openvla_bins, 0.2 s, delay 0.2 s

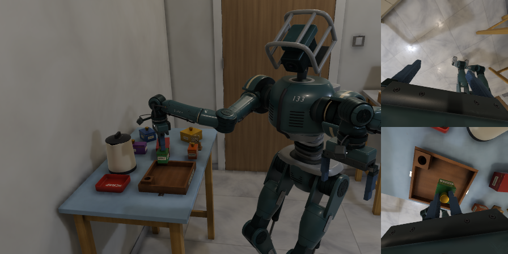R -129 89 1404, 6 93 36, -34 -32 88, 20. L 416 156 834, 6 93 36, -57 -27 78, 110. Base. Camera 745, -6 -93 -36

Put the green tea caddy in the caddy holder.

123 145 106 129 133 129 0 128 128 128 128 128 128 255 128 128 128
